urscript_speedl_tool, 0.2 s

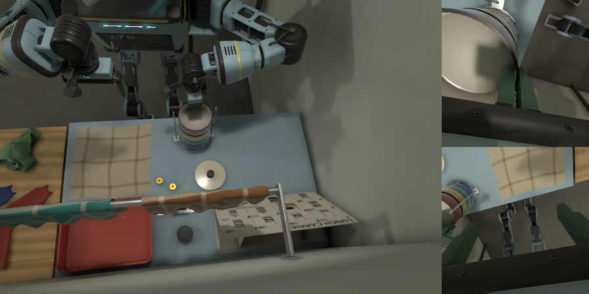R -267 708 429, 0 100 0, -100 0 -6, 110. L -12 923 531, 0 100 0, -19 0 98, 4. Base. Camera 1106, 9 93 36, 99 -10 0

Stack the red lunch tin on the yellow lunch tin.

speedl(in_tool([0.000, 0.000, 0.000, 0.00, 0.00, 0.00]), a=5) # right
rq_move(0) # right
speedl(in_tool([0.001, -0.001, 0.021, 0.00, 0.00, 0.00]), a=5) # left
rq_move(254) # left
set_base([0.000, 0.000, 0.00])
